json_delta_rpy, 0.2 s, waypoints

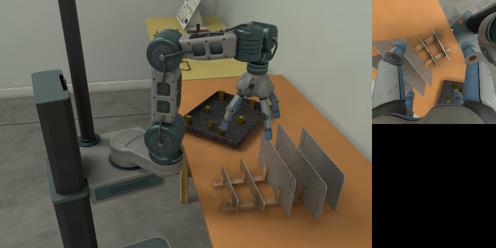R 391 -230 292, 0 0 -100, 0 100 0, 160, tips 0 -93 158, 93 0 158, 0 93 158, -93 0 158. Base. Camera -171 -1039 850, 34 79 -51, 92 -39 1

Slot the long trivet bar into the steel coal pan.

{"arm": {"position": {"x": -0.3, "y": 0.1, "z": 0.1}, "rotation": {"roll": -0.1, "pitch": -0.1, "yaw": 0.0}}, "base": {"forward": 49.1, "left": 0.4, "turn_left": 0.9}}
